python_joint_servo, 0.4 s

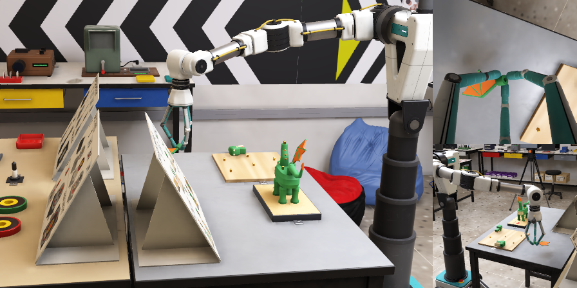R joints 83 12 -98 46 91 -78 -135, 750 -142 60, 0 0 -100, -98 20 0, 14, tips 0 -15 199, 8 5 198, -13 8 199. Torso joints 451. Base. Camera 993 1936 709, -17 -94 -29, -99 17 3
arm.servo_j([1.444, 0.214, -1.704, 0.797, 1.588, -1.361, -2.353])
arm.gripper.move(0.014)
arm.move_thumb(0.000, -0.015, 0.199)
arm.move_index(0.008, 0.005, 0.198)
arm.move_middle(-0.013, 0.008, 0.199)
torso.move(0.451)
base.move(0.000, 0.000, 0.000)

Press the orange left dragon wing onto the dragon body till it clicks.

arm.servo_j([1.449, 0.217, -1.708, 0.880, 1.590, -1.367, -1.921])
arm.gripper.move(0.000)
arm.move_thumb(0.000, -0.011, 0.198)
arm.move_index(0.007, 0.004, 0.197)
arm.move_middle(-0.009, 0.002, 0.197)
